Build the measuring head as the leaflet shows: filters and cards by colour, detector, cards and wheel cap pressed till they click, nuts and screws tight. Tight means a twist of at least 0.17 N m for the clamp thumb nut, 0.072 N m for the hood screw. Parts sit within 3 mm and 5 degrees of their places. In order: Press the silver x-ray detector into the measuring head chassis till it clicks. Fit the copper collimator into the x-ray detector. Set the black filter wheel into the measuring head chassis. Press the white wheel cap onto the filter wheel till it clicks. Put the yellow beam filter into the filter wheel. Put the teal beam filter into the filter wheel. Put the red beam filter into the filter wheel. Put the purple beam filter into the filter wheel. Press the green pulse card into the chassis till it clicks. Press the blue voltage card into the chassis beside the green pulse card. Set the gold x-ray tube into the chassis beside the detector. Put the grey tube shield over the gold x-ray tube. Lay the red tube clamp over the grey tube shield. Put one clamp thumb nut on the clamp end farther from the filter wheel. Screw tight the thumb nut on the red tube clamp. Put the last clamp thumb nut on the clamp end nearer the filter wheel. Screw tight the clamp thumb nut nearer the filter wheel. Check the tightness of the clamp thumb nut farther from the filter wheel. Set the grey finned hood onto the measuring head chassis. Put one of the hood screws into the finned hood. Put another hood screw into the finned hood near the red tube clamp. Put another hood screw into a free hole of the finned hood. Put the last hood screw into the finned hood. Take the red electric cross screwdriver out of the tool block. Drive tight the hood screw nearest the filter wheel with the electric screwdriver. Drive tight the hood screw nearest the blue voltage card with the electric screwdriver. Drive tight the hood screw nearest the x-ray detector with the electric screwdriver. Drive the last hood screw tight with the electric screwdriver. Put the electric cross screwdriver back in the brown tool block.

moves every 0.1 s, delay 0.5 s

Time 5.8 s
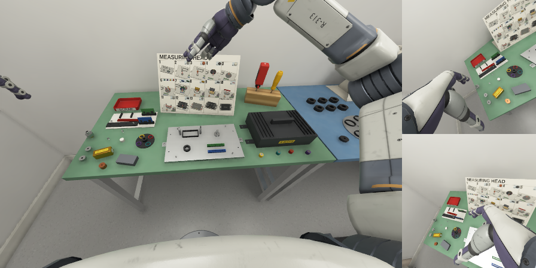C549 R491535358421548462482541589096t515488623i523606624m506606625r490540566l479539560e599538316 L385551315500600500508500400096t515512623i523394624m506394625r490460566l479461560e359554232 E495549

R533469513454512537500e526513478
R541476520453512537500e525511476
R549485526451513537500e525512474
R555497530449514537500e522512474
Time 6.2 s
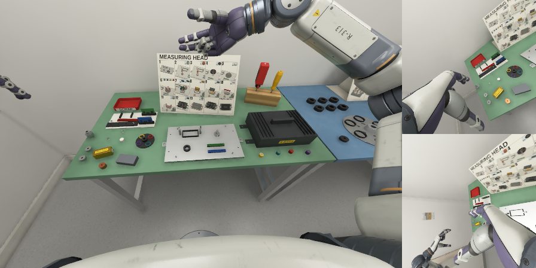C549 R494518354407480469465569563096t515488623i523606624m506606625r490540566l479539560e610543309 L385551315500600500508500400096t515512623i523394624m506394625r490460566l479461560e359554232 E495549

R559509532449514537500e522511472
R560524530450515537500
R560536526450516537500
R559549519450516536500e517508470
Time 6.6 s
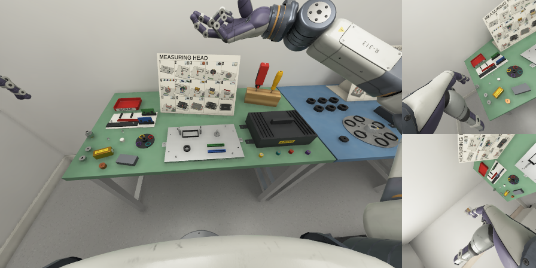C549 R512506364432429520432571521096t515488623i523606624m506606625r490540566l479539560e621548299 L385551315500600500508500400096t515512623i523394624m506394625r490460566l479461560e359554232 E495549

R558557511451518535500e515506469
R556564501453519534500
R556564490455522534500
R556560480458524534500
